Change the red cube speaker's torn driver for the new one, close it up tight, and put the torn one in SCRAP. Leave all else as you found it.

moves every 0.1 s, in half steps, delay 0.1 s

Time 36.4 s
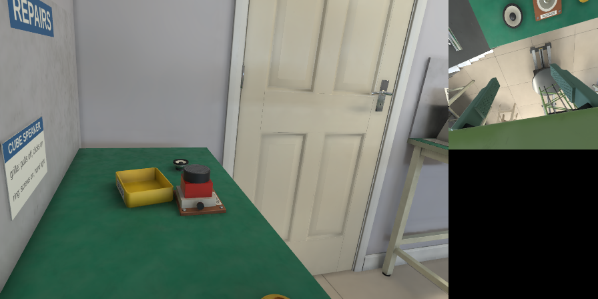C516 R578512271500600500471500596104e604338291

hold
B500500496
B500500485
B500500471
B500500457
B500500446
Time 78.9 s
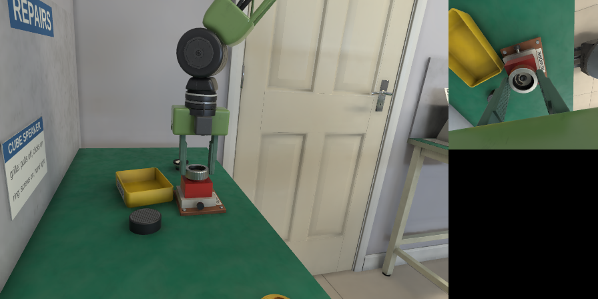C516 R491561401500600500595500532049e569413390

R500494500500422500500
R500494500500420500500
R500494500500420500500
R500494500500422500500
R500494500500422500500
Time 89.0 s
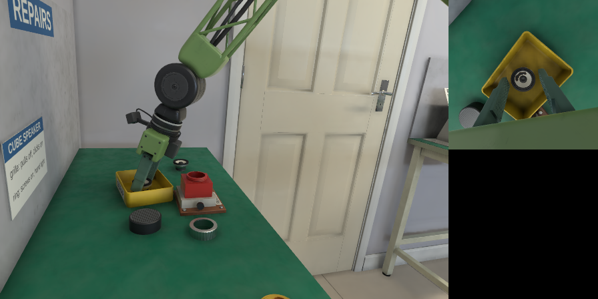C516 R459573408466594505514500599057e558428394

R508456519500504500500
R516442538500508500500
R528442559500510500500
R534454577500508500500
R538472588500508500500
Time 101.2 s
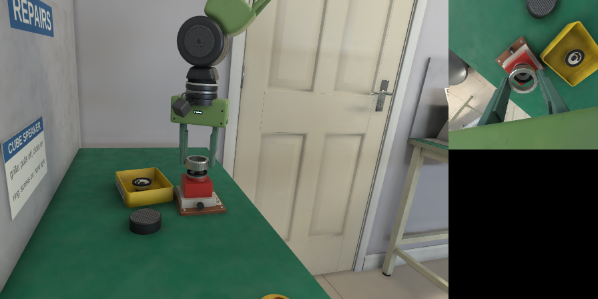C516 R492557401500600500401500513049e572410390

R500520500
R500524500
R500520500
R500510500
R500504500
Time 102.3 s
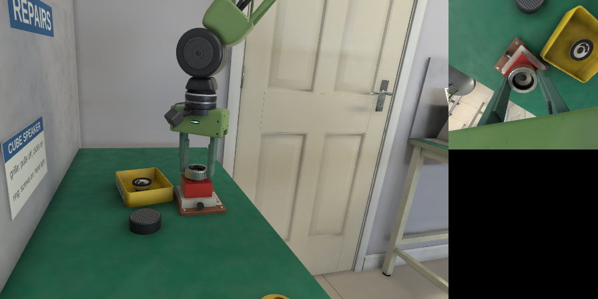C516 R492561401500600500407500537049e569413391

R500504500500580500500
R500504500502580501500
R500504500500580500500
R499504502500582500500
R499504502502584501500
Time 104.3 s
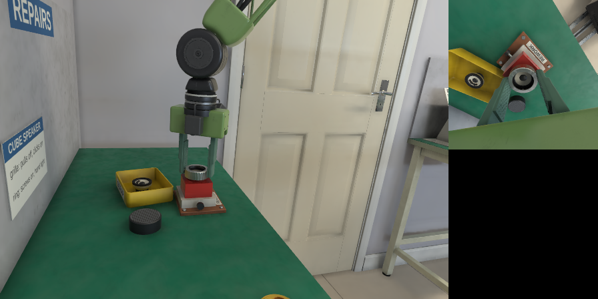C516 R491562400500600500595500469049e569413390

R502504504500582500500
R502504504500582500500
R502504504500582500500
R503504502500582500500
R503504502500578500500
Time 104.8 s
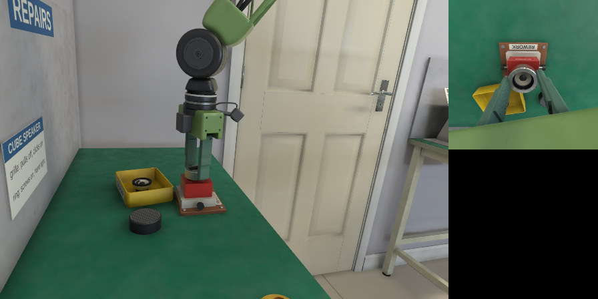C516 R491562400500600500546500411049e569413390

R503504502501548498500
R503504502501516498500
hold
hold
R503504502501500498510
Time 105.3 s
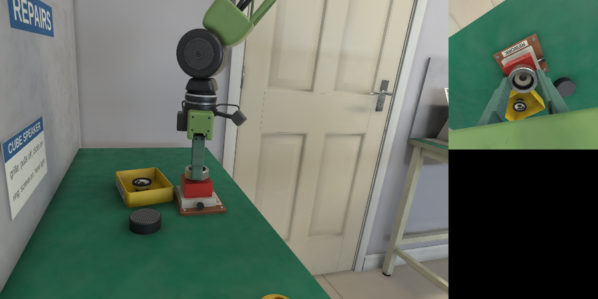C516 R491562401499600500511500401049e569413390

R503504502501492498500
R500502500500464500500
R500498500500436500500
R500500500500422500500
R500500500500420500500
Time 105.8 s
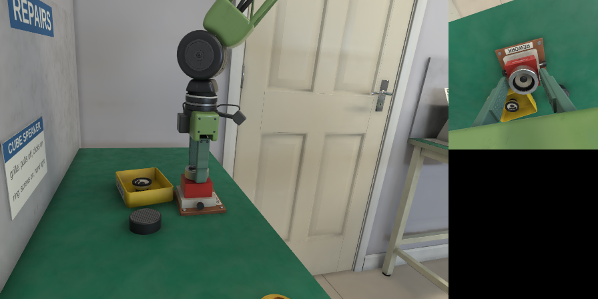C516 R492562401500600500537500407059e569413391

R500500500500422500500
R500500500500422500500
R500500500500420500500
R500500500500420500500
R500500500500422500500
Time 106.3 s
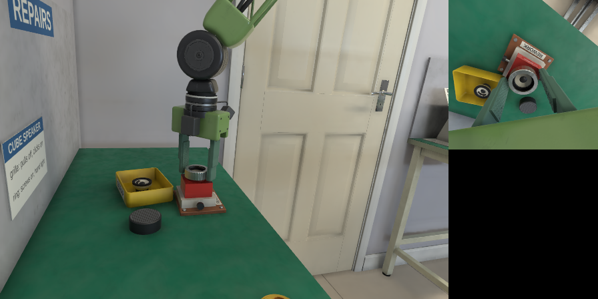C516 R492562401500600500591500459059e569413391

R500500500501422498500
R500500500501420498500
R500500500500420500500
R499500502500422500500
R500500500500422500500
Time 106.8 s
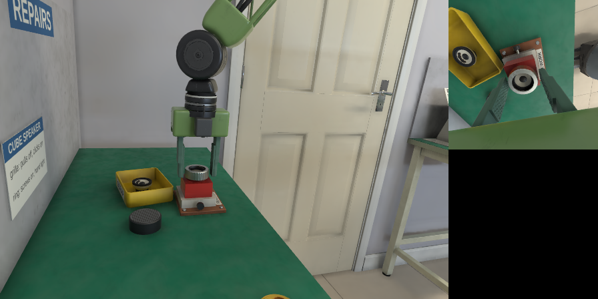C516 R492562401500600500594500533059e569413390

R500502500500422500500
R500500500500422500500
R500500500500420500500
R500500500500420500500
R500500500500422500500
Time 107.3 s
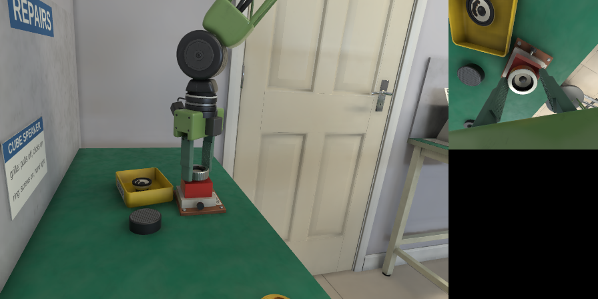C516 R492562401500600500545500589059e569413391

R500500500500422500500
R500500500500420500500
R500500500500420500500
R500500500500422500500
R500500500501422498500
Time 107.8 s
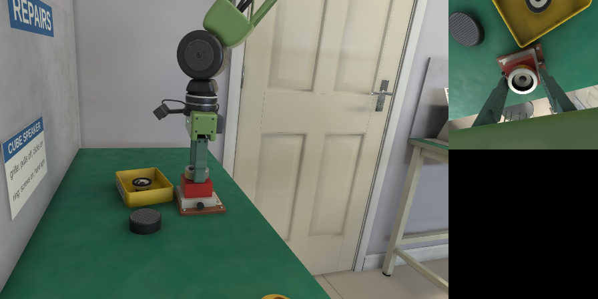C516 R492562401500600500471500596059e569413391

R500500500501420498500
R498500499500420500500
R500500500500422500500
R500500500500422500500
R500500500500420500500
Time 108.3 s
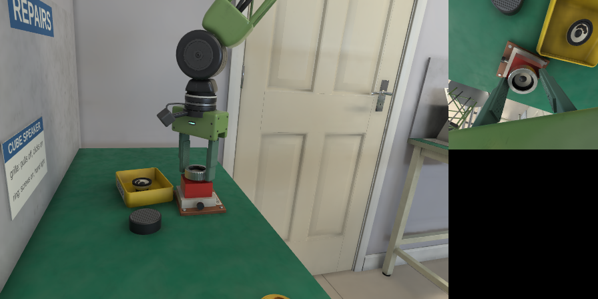C516 R491562401500600500413500549059e569414390

R500500500500420500500
R500500500500422500500
R500500500500422500500
R500500500500422500500
R500500500500422500500
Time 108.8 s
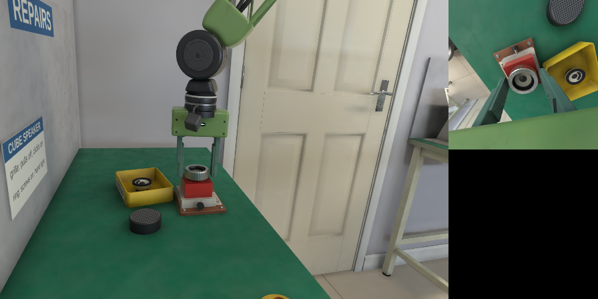C516 R491562401500600500403500475059e569414390

R500500500500420500500
R500500500500420500500
R500500500500422500500
R500500500500430500481
R500500500500458500500
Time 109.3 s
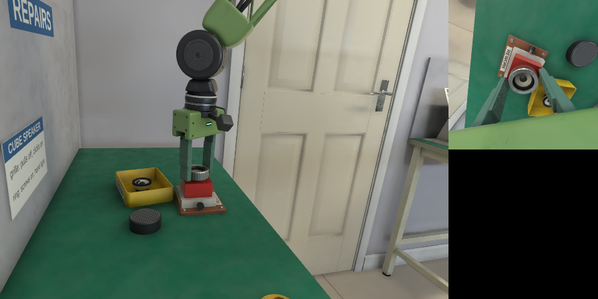C516 R491562401500600500447500415059e569413390

R500500500500496500500
R500500500500538500500
R500502500500568500500
R500502500500578500500
R500500500500580500500
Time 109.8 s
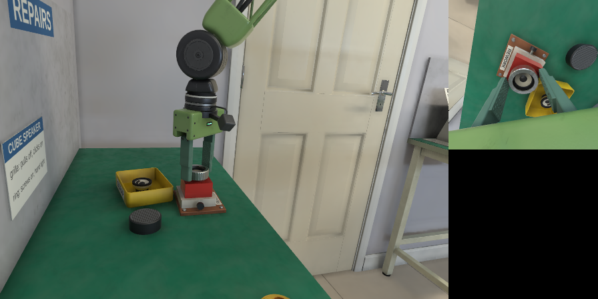C516 R491562401500600500439500421059e569414390

R500500500500580500500
R500500500500580500500
R500500500500580500500
R500500500500580500500
R500500500500580500500
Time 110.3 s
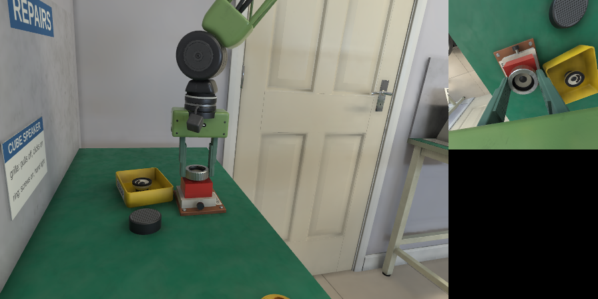C516 R491563401500600500401500486049e569414390

R500500500500580500500
R500500500500578500500
R500500500500578500500
R500500500500580500500
R500500500500580500500
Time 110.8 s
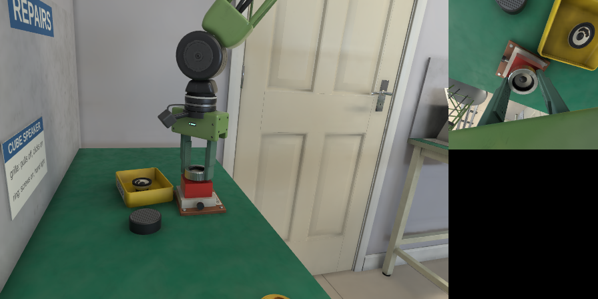C516 R491563401500600500419500558049e569414390

R500500500500580500500
R499500502500580500500
R499500502500580500500
R499500502500580500500
R499500502500580500500
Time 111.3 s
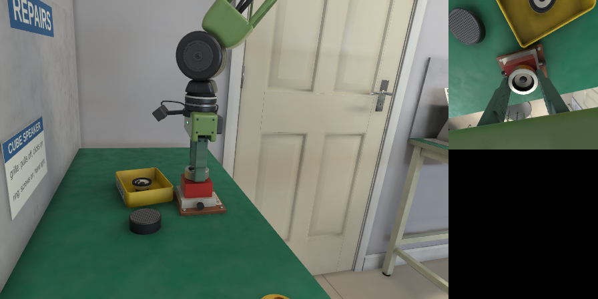C516 R492563401500600500482500598049e569414391

R499500502502580501500
R499500502502580501500
R499500502500580500500
R499500502500578500500
R499500502502578501500
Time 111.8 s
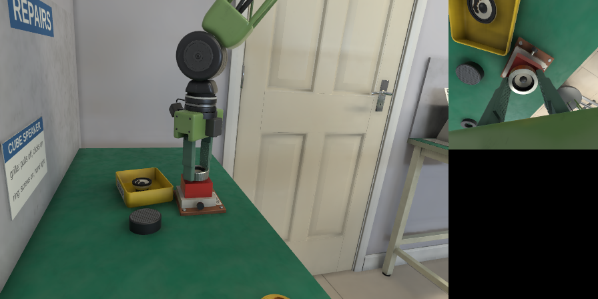C516 R492563400500600500556500583049e568414391

R499500502502580501500
R500500503500580500500
R500500503500580500500
R500500503500580500500
R500500503500580500500
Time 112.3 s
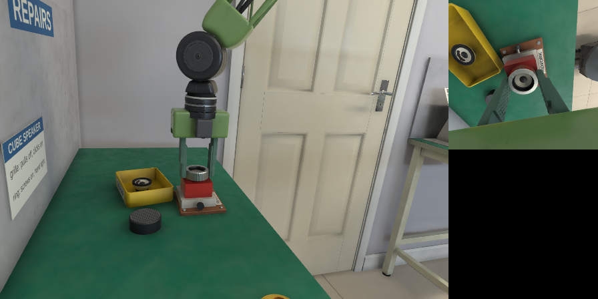C516 R491563400500600500598500521049e569414391

R500500503500578500500
R500500503500578500500
R500500503500580500500
R500500503500580500500
R500500503500580500500
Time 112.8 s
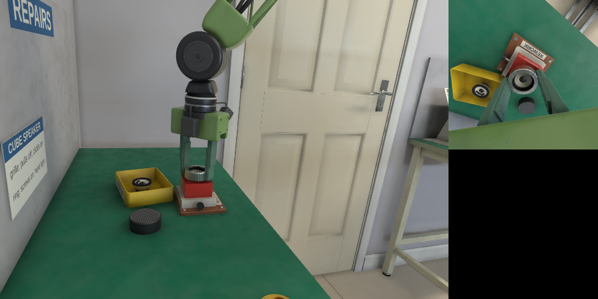C516 R491563400500600500585500447049e569414391

R500500503500580500500
R502500501500580500500
R502500501500578500500
R502500501500564500500
R500500503500532500500
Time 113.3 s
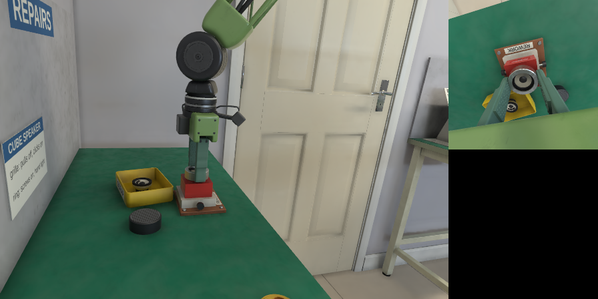C516 R491563401500600500524500403049e568414391

hold
hold
R502500501500498500510
R502500501500490500500
R502500501500462500500
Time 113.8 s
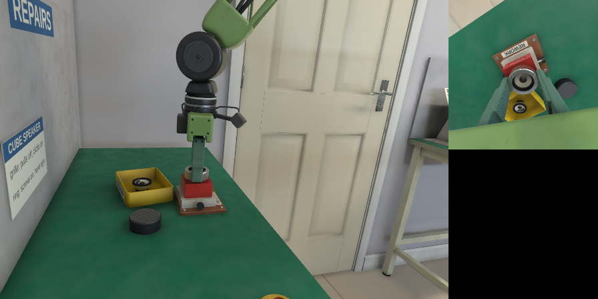C516 R491563401500600500510500401050e568414391

R500500500500434500500
R500500500500422500500
R500500500500420500500
R500500500500422500500
R500500500500422500500
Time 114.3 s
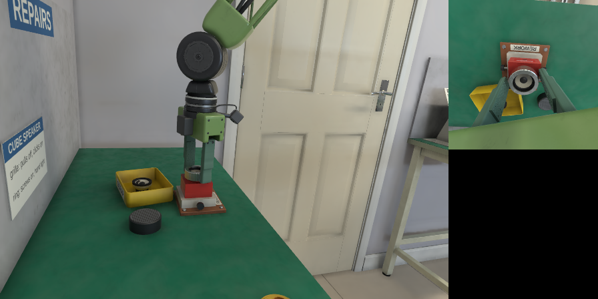C516 R492563401500600500563500423059e569414391

R500500500500420500500
R500500500500420500500
R500500500500422500500
R500500500500422500500
R500500500500420500500
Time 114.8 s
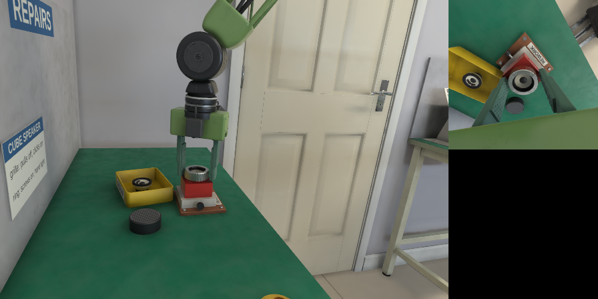C516 R492563401500600500599500488059e569414391

R500500500500420500500
R500500500500422500500
R500500500500422500500
R500500500500422500500
R500500500500422500500
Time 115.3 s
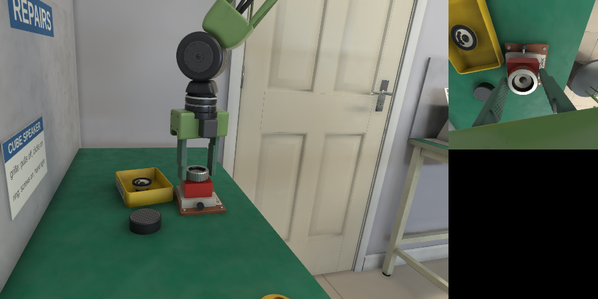C516 R492563401500600500580500560059e569414391

R500500500500420500500
R500500500500420500500
R500500500500422500500
R500500500500422500500
R500500500500420500500
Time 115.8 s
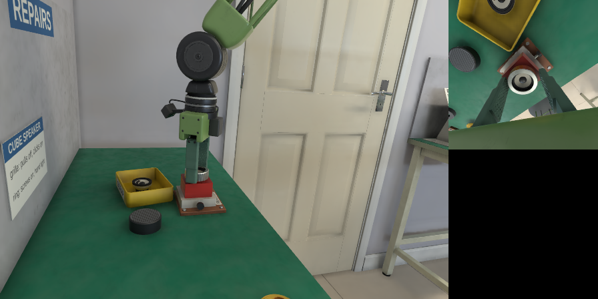C516 R492563401500600500517500599059e569414391

R500500500500420500500
R500500500502422501500
R500500500502422501500
R500498500500420500500
R500500500500420500500
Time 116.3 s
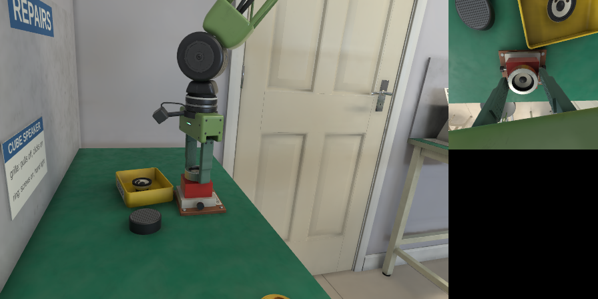C516 R492563401499600500444499583059e569414390

R500500500500422500500
R500500500501422498500
R500500500501422498500
R500500500500420500500
R500500500500420500500
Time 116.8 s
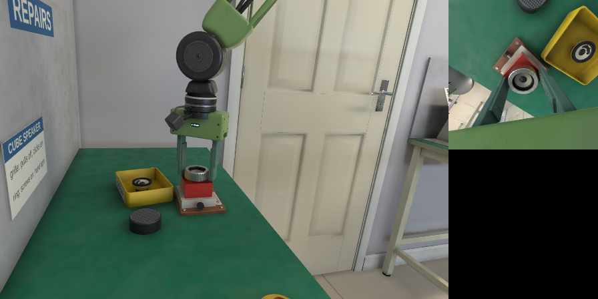C516 R492563401500600500402500521059e568414390

R500500500500422500500
R500500500500422500500
R500500500500422500500
R500500500500420500500
R500500500500420500500
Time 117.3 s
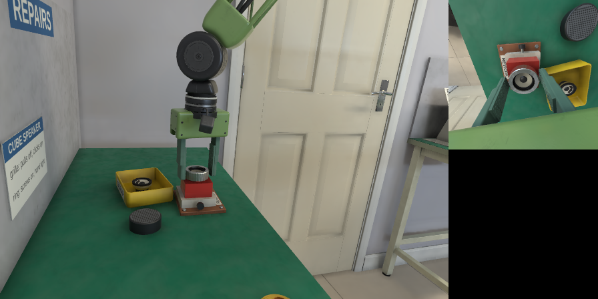C516 R492563401500600500415500447059e569414390

R500500500500422500500
R500500500500430500482
R500500500500458500500
R500500500500496500500
R500500500500538500500
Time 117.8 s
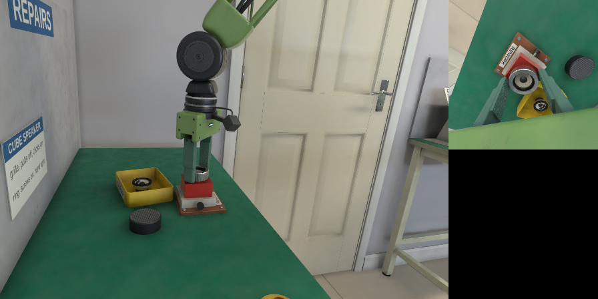C516 R492563401500600500463500407052e569414391

R500500500500568500500
R500500500500580500500
R499500502500582500500
R499500502500580500500
R499500502500580500500
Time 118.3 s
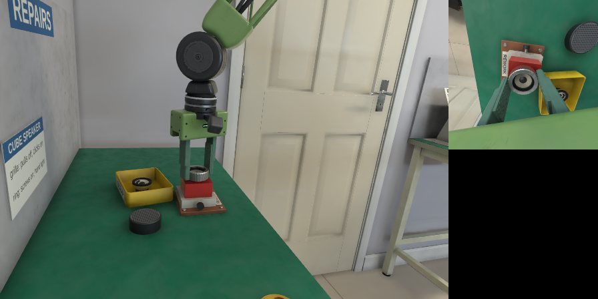C516 R491563401500600500418500443049e568414390

R499500502500580500500
R499500502500580500500
R500500503500580500500
R500500503500580500500
R499500502500580500500
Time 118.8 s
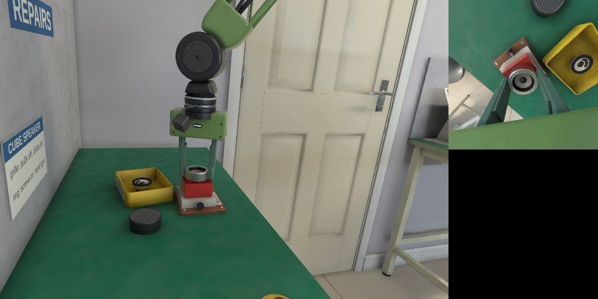C516 R491563401500600500401500516049e568414390

R500500500500578500500
R500500503500578500500
R500500503500580500500
R500500503502580501500
R502500501502580501500
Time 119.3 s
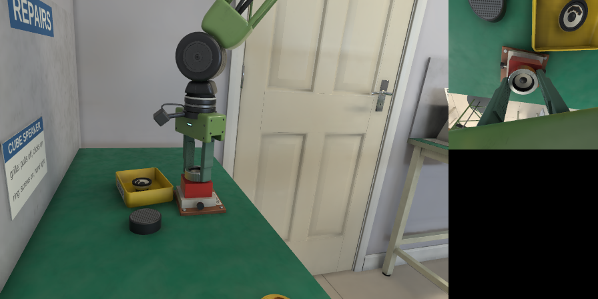C516 R491563401500600500440500580049e568414391

R502500501502580501500
R500500503502580501500
R500500503502580501500
R500500503502580501500
R502500501502580501500
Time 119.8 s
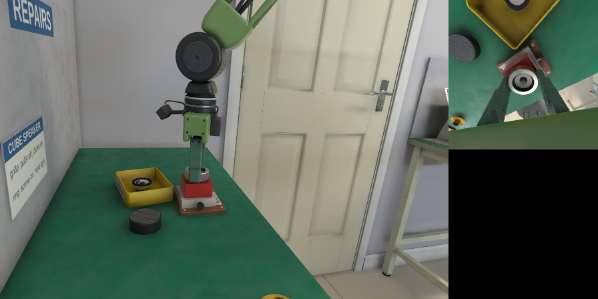C516 R491563401500600500513500599049e568414391

R502500501502580501500
R502500501500580500500
R502500501500578500500
R502500501500578500500
R502500501500580500500
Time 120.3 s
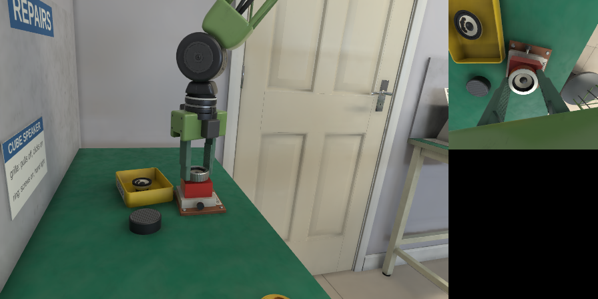C516 R491563401500600500578500563049e568414391

R502500501500580500500
R502500501500580500500
R500500500500580500500
R500500500500580500500
R502500501500580500500
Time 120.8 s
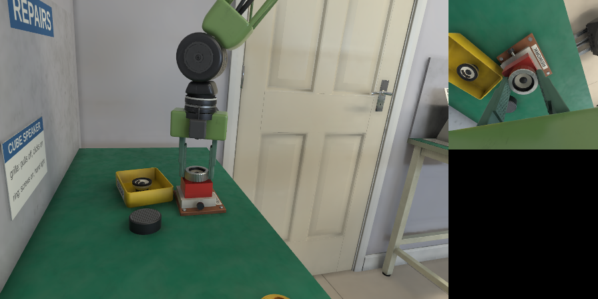C516 R491563401500600500600500491049e568414391

R502500501500580500500
R502500501500580500500
R500500500500578500500
R500500500500578500500
R499500502500580500500
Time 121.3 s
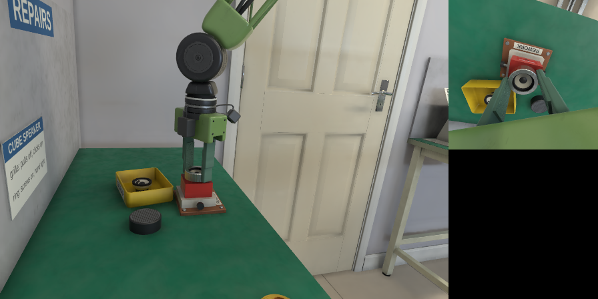C516 R491563401500600500565500424049e568414390

R499500502500580500500
R499500502500564500500
R500500500500532500500
hold
hold
